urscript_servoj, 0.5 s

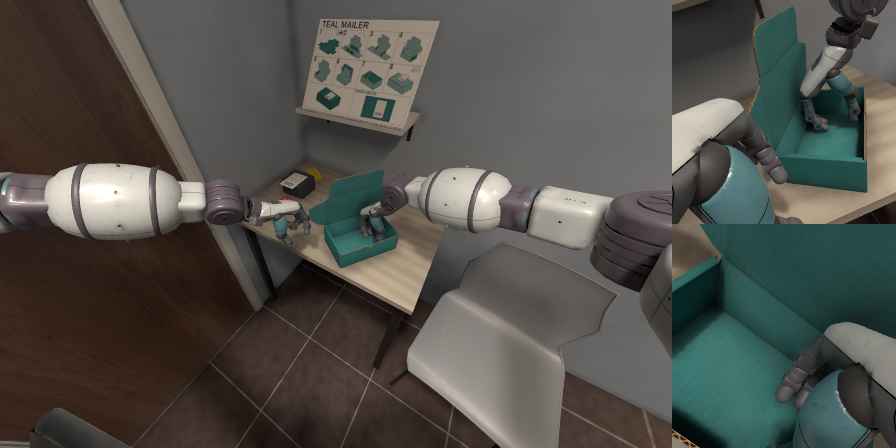R joints 108 19 -107 77 81 -48 17, 789 66 810, -17 -17 -97, 68 70 -24, 48, tips 21 24 153, 30 90 154, 5 95 154. L joints 118 77 -116 122 58 -25 50, 624 276 914, 4 -31 -95, -95 27 -13, 23, tips 21 -28 153, 22 -88 155, 9 -54 93. Torso joints 462. Base. Head 18 44. Camera 199 24 1425, 69 22 -69, 30 -95 0
servoj([1.8904, 0.3256, -1.8631, 1.3422, 1.4185, -0.8343, 0.3025]) # right
rq_move(153) # right
set_thumb([0.021, 0.024, 0.153]) # right
set_index([0.030, 0.090, 0.154]) # right
set_middle([0.005, 0.095, 0.154]) # right
servoj([2.0576, 1.3478, -2.0165, 2.1213, 1.0080, -0.4438, 0.8709]) # left
rq_move(206) # left
set_thumb([0.021, -0.028, 0.153]) # left
set_index([0.022, -0.088, 0.155]) # left
set_middle([0.009, -0.054, 0.093]) # left
set_torso([0.462])
set_base([0.000, 0.000, 0.0000])
set_head([0.3061, 0.7639])

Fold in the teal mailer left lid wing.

servoj([1.8777, 0.2914, -1.8725, 1.2824, 1.4579, -0.8784, 0.2587]) # right
rq_move(140) # right
set_thumb([0.022, 0.024, 0.154]) # right
set_index([0.030, 0.093, 0.156]) # right
set_middle([0.005, 0.102, 0.156]) # right
servoj([1.9668, 1.3902, -1.9412, 2.0717, 0.9395, -0.3814, 1.2328]) # left
rq_move(205) # left
set_torso([0.461])
set_base([0.000, 0.000, 0.0002])
